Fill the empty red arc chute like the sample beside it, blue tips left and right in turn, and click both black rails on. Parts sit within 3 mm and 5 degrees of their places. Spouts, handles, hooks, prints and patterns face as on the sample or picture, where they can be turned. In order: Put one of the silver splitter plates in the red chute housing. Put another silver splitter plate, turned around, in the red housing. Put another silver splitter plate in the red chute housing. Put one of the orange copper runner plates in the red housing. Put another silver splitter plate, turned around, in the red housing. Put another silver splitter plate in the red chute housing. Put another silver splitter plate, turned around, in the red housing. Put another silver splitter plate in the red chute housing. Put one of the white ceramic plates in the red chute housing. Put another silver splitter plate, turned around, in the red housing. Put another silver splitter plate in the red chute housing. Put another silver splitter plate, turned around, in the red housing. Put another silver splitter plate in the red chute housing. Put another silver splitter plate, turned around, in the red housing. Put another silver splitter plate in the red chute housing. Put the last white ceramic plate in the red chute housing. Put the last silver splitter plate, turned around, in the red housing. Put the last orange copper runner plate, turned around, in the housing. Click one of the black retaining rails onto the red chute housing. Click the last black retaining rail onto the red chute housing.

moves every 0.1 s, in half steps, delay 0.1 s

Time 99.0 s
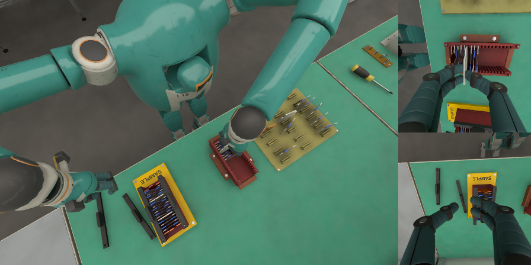C569 R434619254500600500585500552021t500480645i512518647m488518647e369573288 L523647294497599510549510414000t500507644i512493646m488494646e558551344

L500512500t500479488m500519490
L500510500499500502500
L500510500498500503500
L502510501498500503500
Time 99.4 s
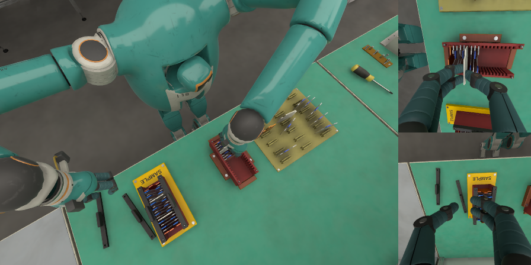C569 R434619254500600500585500553021t500480645i512518647m488518647e369573288 L524649294496599510549510414000t500507644i512493646m488494646e559553343

L503512502498500503500
L503516502498500503500
L502518501
L500516500499500502500
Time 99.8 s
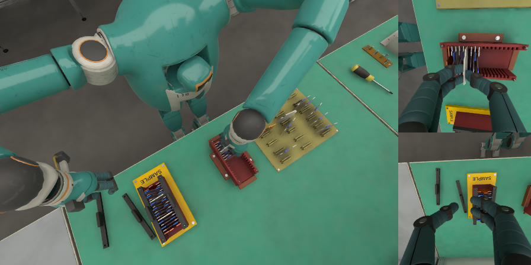C569 R434619254500600500585500553021t500480645i512518647m488518647e369573288 L524653294495600508549510413000t500507644i512493646m488494646e561554343

L500514500
L502510501
L500506500
L500504500
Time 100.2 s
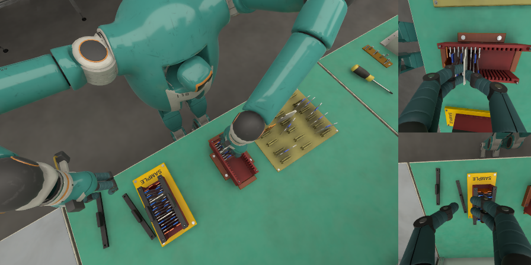C569 R434619254500600500585500553021t500480645i512518647m488518647e369573288 L524655294494600508549510413000t500507644i512493646m488494646e561555343

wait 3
L500498500t500489494i500509496m500510495
Lt500499500i500501500m500501500
L500496500t500502500i500499500m500499500
L500496500t500502500i500497500m500497500
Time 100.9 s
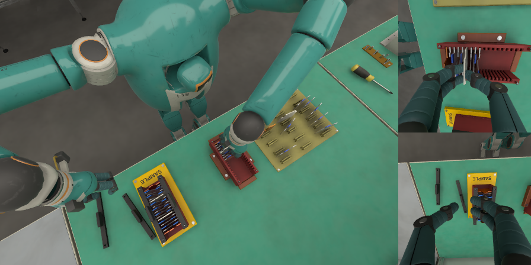C569 R434619254500600500585500553021t500480645i512518647m488518647e369573288 L524655294494600508549510413000t500508645i512492646m488493646e561555343

L500494500t500503499i500496499m500496499
L500492500t500503500i500496500
L500482500m500496500
L500472500t500503501
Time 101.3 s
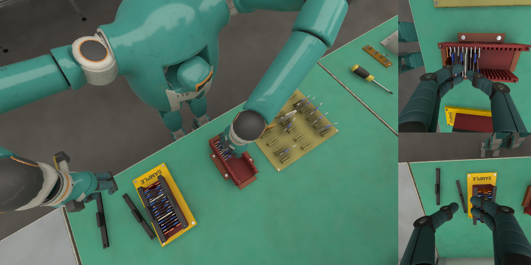C569 R434619254500600500585500553021t500480645i512518647m488518647e369573288 L524653294494600508549510413006t500512645i512488646m488490646e561554343

L504464501499500502500i500498501m500497501
L516464500498500506500
L548478500492500514500t500502500i500499500
L581494500484498523500
